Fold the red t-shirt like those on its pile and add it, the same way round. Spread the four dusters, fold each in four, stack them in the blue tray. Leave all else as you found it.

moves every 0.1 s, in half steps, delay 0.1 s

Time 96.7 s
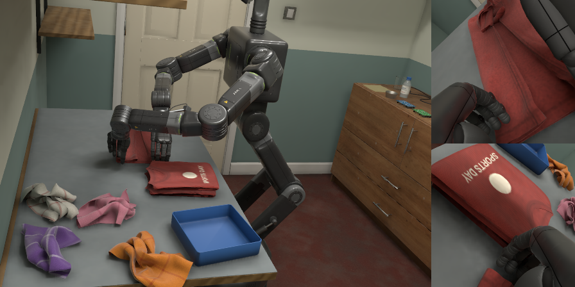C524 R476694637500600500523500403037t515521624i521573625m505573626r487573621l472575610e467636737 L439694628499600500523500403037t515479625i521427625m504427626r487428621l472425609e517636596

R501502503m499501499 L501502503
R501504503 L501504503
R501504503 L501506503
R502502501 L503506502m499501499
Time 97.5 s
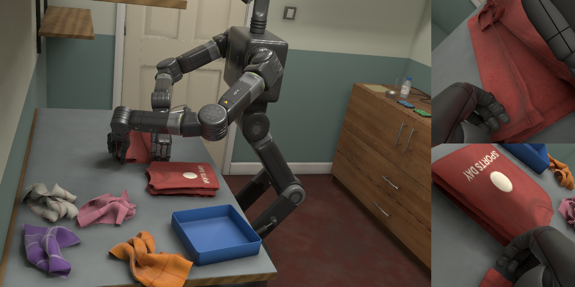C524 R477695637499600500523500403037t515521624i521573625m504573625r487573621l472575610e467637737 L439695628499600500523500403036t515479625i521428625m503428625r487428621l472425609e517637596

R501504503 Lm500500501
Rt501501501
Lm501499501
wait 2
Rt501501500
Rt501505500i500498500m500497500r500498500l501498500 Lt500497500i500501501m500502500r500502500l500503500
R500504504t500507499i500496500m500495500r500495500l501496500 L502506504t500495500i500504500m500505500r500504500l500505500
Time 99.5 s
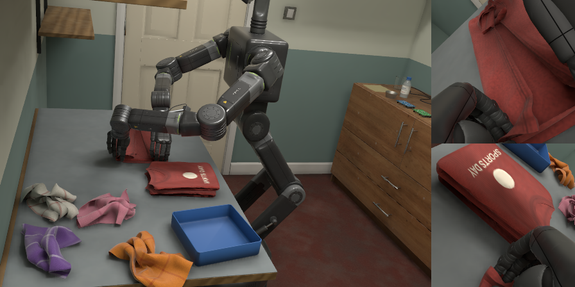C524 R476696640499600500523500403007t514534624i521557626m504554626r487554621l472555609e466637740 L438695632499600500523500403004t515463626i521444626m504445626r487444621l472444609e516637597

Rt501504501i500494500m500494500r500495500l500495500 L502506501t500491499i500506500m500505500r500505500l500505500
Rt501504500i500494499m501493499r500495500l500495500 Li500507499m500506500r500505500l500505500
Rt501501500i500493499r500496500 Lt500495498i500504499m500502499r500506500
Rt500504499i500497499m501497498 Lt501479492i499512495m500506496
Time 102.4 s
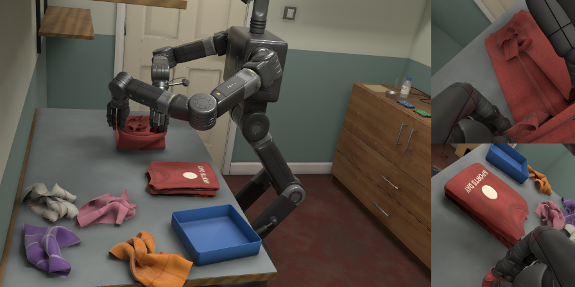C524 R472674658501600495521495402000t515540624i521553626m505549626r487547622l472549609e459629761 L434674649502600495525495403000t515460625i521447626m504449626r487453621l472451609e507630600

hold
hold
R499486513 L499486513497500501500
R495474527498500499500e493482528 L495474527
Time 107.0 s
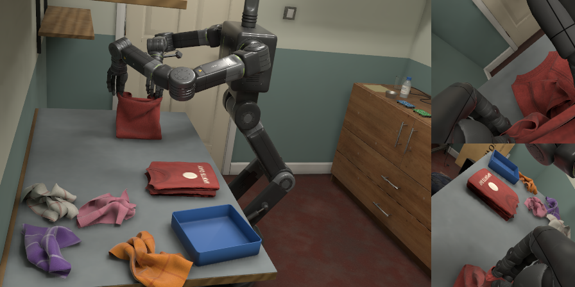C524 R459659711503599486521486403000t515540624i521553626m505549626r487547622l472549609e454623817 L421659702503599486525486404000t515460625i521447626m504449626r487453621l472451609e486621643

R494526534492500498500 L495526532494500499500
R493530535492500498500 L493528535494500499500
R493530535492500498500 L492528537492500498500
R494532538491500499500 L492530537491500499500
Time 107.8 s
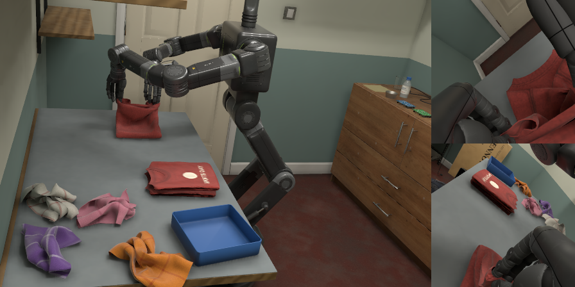C524 R456672726506596474521473406000t515540624i521553626m505549626r487547622l472549609e465631834 L418672717506597476524475406000t515460625i521447626m504449626r487453621l472451609e480624659

R494532534491500499500 L494532534491500499500
R494532534491500499500 L493530531493500500500
R495532532492502498500 L493530531494500499500
R495530527492500498500 L494528529494500499500
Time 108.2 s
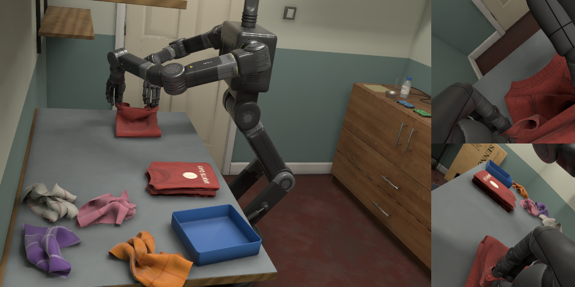C524 R455679733507595468520467408000t515540624i521553626m505549626r487547622l472549609e472634841 L416679723508595471524470408000t515459625i521447626m504449626r487453621l472451609e477625668

R495528525494500499500 L496526526494500499500e491492539
R497524521494500499500 L498522522496500500500e491488532
R496518519 L497518517497500501500e490488529
R498510511 L499510509497500501500
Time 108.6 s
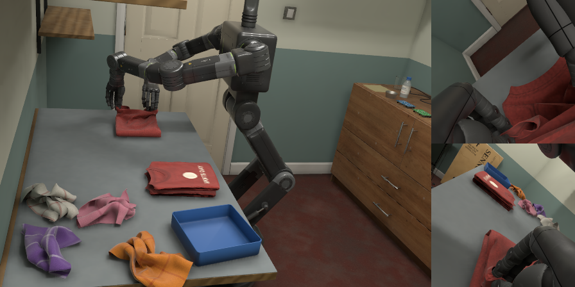C524 R453683737508593464520463409000t515540624i521553626m505549626r487547622l472549609e475636843 L415683728509594468523466409000t515459625i521447626m504449626r487453621l472451609e476624674

R502504504500500500500 L501502503
hold
hold
hold
hold
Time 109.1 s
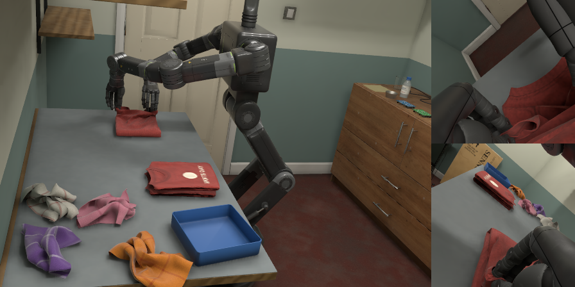C524 R453685738508593464520463409000t515540624i521553626m505549626r487547622l472549609e476636844 L415684729508594466524465409000t515459625i521447626m504449626r487453621l472451609e475623676

R501502503497500501500 L502502504
R499506509496500500500 L499506509
R499510513496500500500 L499510513498502499500e495492527
R498512515494500499500 L500512516497502498500e495488532
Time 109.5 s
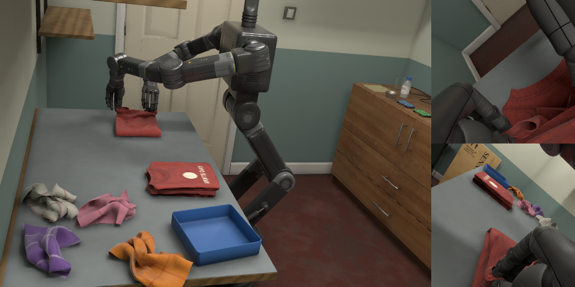C524 R453685739508592462520461410000t515540624i521553626m505549626r487547622l472549609e477637844 L415686730509594466524465409000t515459625i521447626m504449626r487453621l472451609e475623678

R497512517494500499500e511502509 L499512518496500500500
R498514520494500499500 L497514517
R499512518496500500500 L497512517497500501500
R500514516496500500500 L498514515
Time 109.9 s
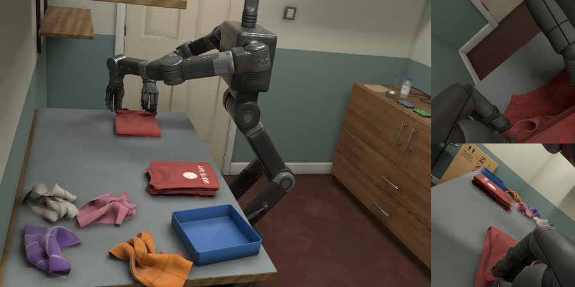C524 R452689743509590458519457412000t515540624i521553626m505549626r487547622l472549609e481638846 L414689734509593464523463410000t515459625i521447626m504449626r487453621l472451609e475622686

R499510513496500500500 L499510513497500501500
R497508512497500498500 L500508512
R499504506 L502504508498500499500
hold
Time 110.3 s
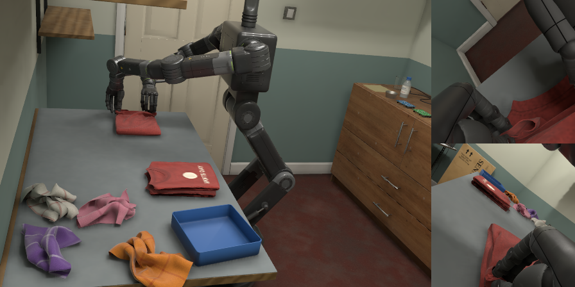C524 R451691746510589455519454413000t515540624i521553626m505549626r487547622l472549609e482639847 L413691737510592462523461411000t515459625i521447626m504449626r487453621l472451609e475622692

hold
hold
R503498499
Rt505537479i497477488 Lt506458476i497526487
R502496501502500501500t503524488i498487494m499497496r500507501l498506501 L502496501503500502500t504472485i498515493m500504496r500493501l498493501
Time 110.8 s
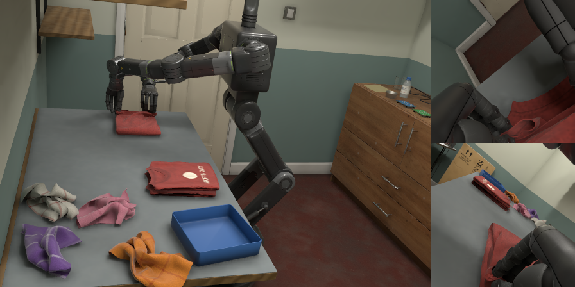C524 R451691746510589455519454413000t515540624i521553626m505549626r487547622l472549609e482639847 L413691737510592462523461411000t515459625i521447626m504449626r487453621l472451609e475622693

R502496504503498502500t500498499i499508499m498515501r499517501l498518501 L501494503506500501500t501501497i500494499m499488500r499483501l498484502
R501494505506498501500t500478501i499519500m499524500r500525500l499526500 L501492503508500502500t500521499i500481500m500474501r499476501l500473500
R501494505506500501500t500473502i501523499m500521500r500518500l501519499 L500492504510500503500t501526500i502477499m500478500r500478500
R500494504506500501500t500477501m501515498r501509499l501510499 L501492505510500503500i501480499m500485499r501487499
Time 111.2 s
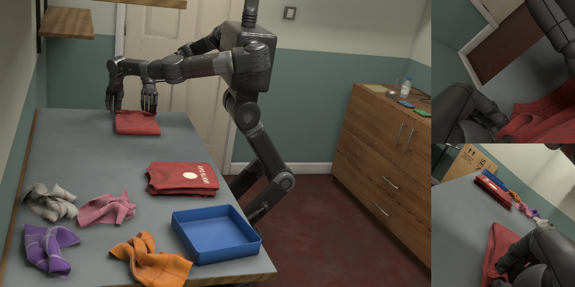C524 R451690747510590458520457412019t515531624i521565626m504566626r487567622l470569610e482638848 L413691738509594466523465409019t515468624i521436626m504432626r486433623l470430611e475623690

R501494505508500502500t500492500i500508499m500507499r501507499l502507499 L502494504508500502500t500510500i500492499m500496499r501493499l501494499
R501492505i500501500 L502494504508500502500t500502500
R500492504508500502500 L501492503508500502500t500499500
R500484504511498504500 L499482502511500504500
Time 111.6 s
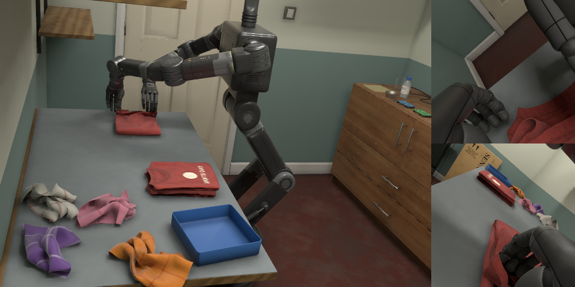C524 R451690748508592462520461410045t515517624i521577625m504576625r488576621l472578609e481636848 L413690739507596472523471407046t515484624i521423625m504423625r487423622l472421609e475624687

R501474503516498505500 L500474500514498504500e499492467
R501468503519498504500 L501470498514498504500e496488463
R501466503520498505500 L503470495514496504500e497490461
R497466501520496505500 L504470486514490504500
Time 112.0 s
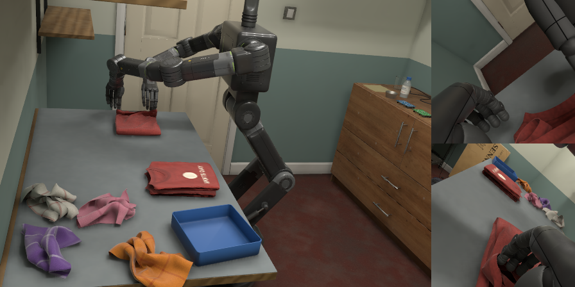C524 R451686749506596471522470407044t515517625i521576625m504576625r488577621l472579609e479632849 L412686740505598479525479405044t515483624i521423625m504424625r487423622l472421609e475622681

R492466498519496504500 L505466475516484505500
R490468497519496504500 L508466467515482506500
R490470497518496506500 L508468467513482505500
R495478497511496504500 L506478478508488502500
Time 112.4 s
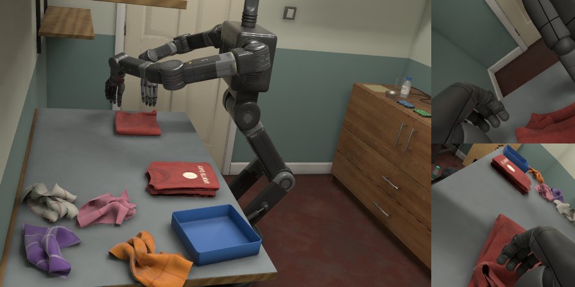C524 R448679750503599486525486404044t515517625i521576625m504576625r488577621l472579609e473626846 L413679735503600491536491407044t515483624i521423625m504424625r487423622l472421609e477622665

hold
hold
hold
hold
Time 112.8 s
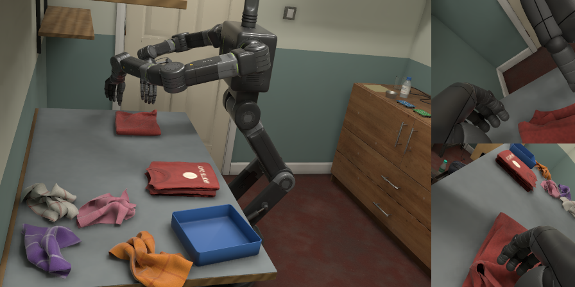C524 R448677750502599489527489404044t515517625i521576625m504576625r488577621l472579609e472626846 L413678734503600493539493408044t515483624i521423625m504424625r487423622l472421609e478622663

hold
hold
R505498496 L502496497
hold
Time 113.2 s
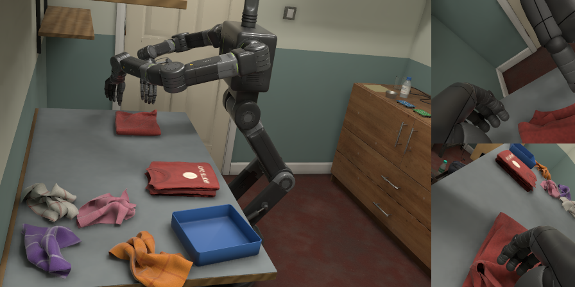C524 R448677750503599489527489404044t515517625i521576625m504576625r488577621l472579609e472626846 L413678734503600493539493408044t515483624i521423625m504424625r487423622l472421609e478622663

hold
hold
R487496502503498499500 L507498481502492501500
R474494505504498500500 L511496462502484501500
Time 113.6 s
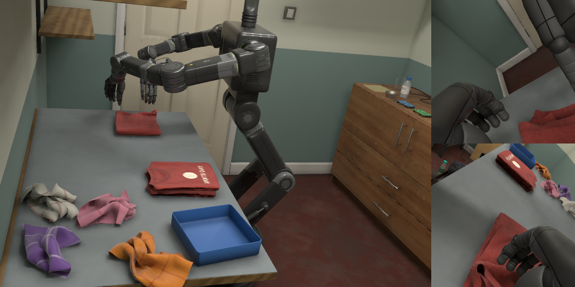C524 R447677750503599490527489404044t515517625i521576625m504576625r488577621l472579609e472626845 L413677733503600494541493409044t515483624i521423625m504424625r487423622l472421609e478622662

R465492505503496502500 L513494450502478501500
R465492505505496503500 L516494449503476502500
R463492504506496501500e481490482 L518494446502474504500e524492440
R462492501506496501500 L519494444501472503500
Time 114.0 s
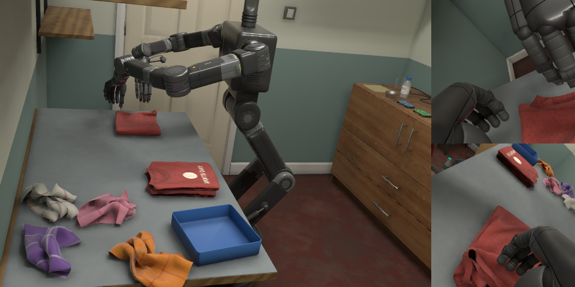C524 R440676752502600493530492405044t515517625i521576625m504576625r488577621l472579609e469626843 L415677724502600496553495416044t515483624i521423625m504424625r487423622l472421609e481623653

R460492497505494503500 L521492445502472501500
R461494495505494503500 L522494443503470502500
R461494491508494502500 L522494443503468502500
R463494488508494502500 L524494444503468502500
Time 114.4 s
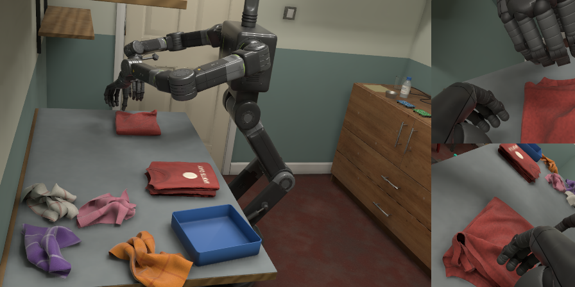C524 R431676751501600497534497406044t515517625i521576625m504576625r488577621l472579609e464624836 L419676711501600498572498431044t515483624i521423625m504424625r487423622l472421609e489621638

R462494482505494503500 L524494447502466501500
R464496479503494502500 L525496450502466501500
R464498470502494501500 L522496455503464502500
R467498462502494501500 L523498458502462504500
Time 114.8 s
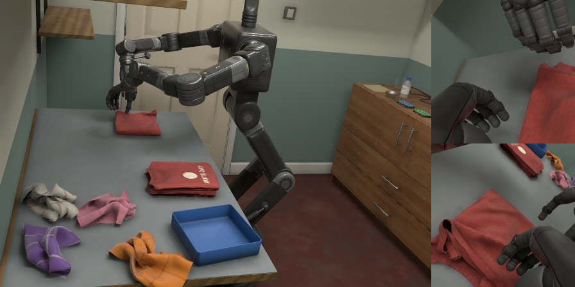C524 R424675748500600500537500407044t515517625i521576625m504576625r488577621l472579609e460624830 L423675702500600499585499447044t515483624i521423625m504424625r487423622l472421609e495622631

R470498452502494501500 L524498463502462501500e523502477
R472496446501494503500 L525498466500462500500
R476498442499494502500e476494435 L529498471498462499500
R479496441499494502500 L534500474498460499500
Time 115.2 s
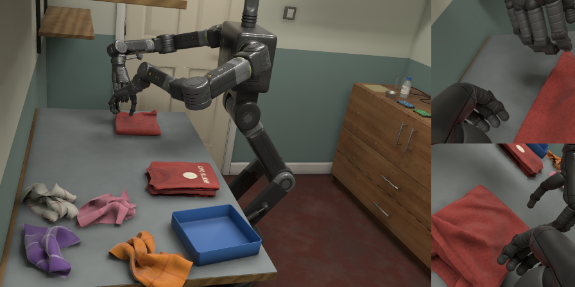C524 R417675738500600501541501409044t515517625i521576625m504576625r488577621l472579609e455625818 L428675694499600500596501472044t515483624i521423625m504424625r487423622l472421609e501623626

R490498443500494500500 L539500477500460500500
R497498447500494500500 L542502481500460500500
R503498451499494502500 L541500485500460500500
R508500456499496502500 L542502488498462499500
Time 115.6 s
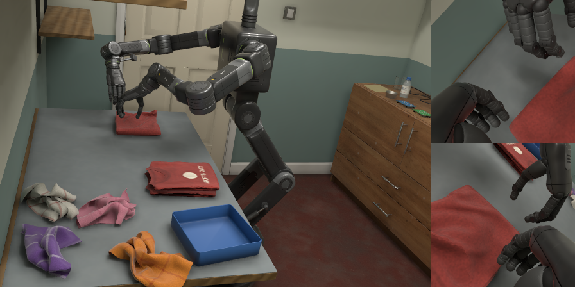C524 R415675727501600501545500411044t515517625i521576625m504576625r488577621l472579609e451624805 L435676690499600500600501500044t515483624i521423625m504424625r487423622l472421609e505626623

R509502457 L545502491498462499500
R512502456500498500500 L545502494500462500500
R513504454500496500500 L543502498500462500500e496514511
R515506455 L539504500498462499500
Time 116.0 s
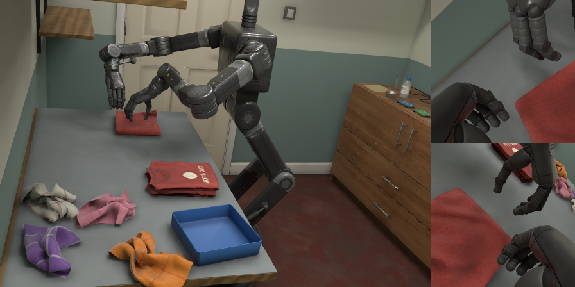C524 R417676716501600500548500412044t515517625i521576625m504576625r488577621l472579609e450624795 L445676688499600500595501530044t515483624i521423625m504424625r487423622l472421609e506630624

R515508455499498502500 L535504504498464499500
R517510456499498502500 L533504508498464499500
R518510455500498500500e501498459 L529504510501466498500
R518510455500498500500 L525506513500466500500
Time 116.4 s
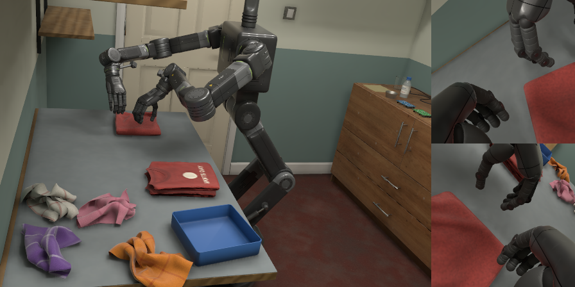C524 R420679707500600500549500413044t515517625i521576625m504576625r488577621l472579609e450625787 L451678688499600500584501554044t515483624i521423625m504424625r487423622l472421609e504635629

R518510457 L521508515500468500500
R517510459499498502500 L519510516498468499500e482520534
R519512460 L518514517498470499500e479510532
R519512460500496500500 L515516518500472500500e465480524
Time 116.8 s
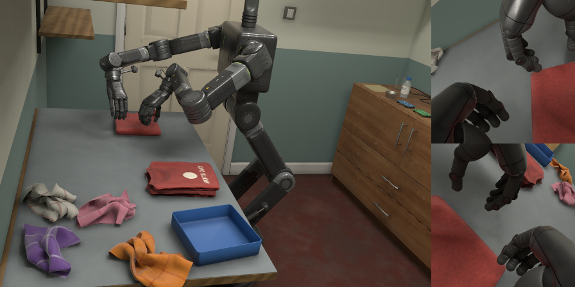C524 R423681698500600500550500414044t515517625i521576625m504576625r488577621l472579609e452625779 L455680691499600500570501571044t515483624i521423625m504424625r487423622l472421609e501639636

R519512465 L515516518500476500500e455458517
R518508466 L511512516498476499500e454452519
R517508468 L511512516499476497500e461462523
R516508472 L510510518501480498500e468472523
